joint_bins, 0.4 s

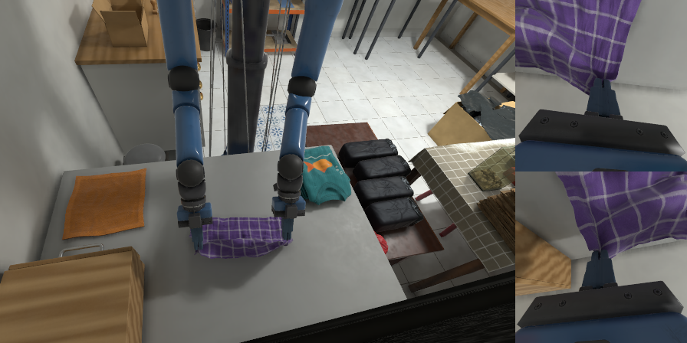R joints -14 17 66 -1 -45 1, 654 -75 135, 60 14 -79, -23 97 0, 2. L joints -6 5 82 -12 -50 19, 598 194 135, 61 9 -78, -14 99 0, 2. Torso joints 839. Base. Camera 921 42 900, -59 5 -81, -6 99 10

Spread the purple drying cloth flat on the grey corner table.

128 127 137 128 120 128 11 128 127 136 129 121 126 8 119 128 128 128
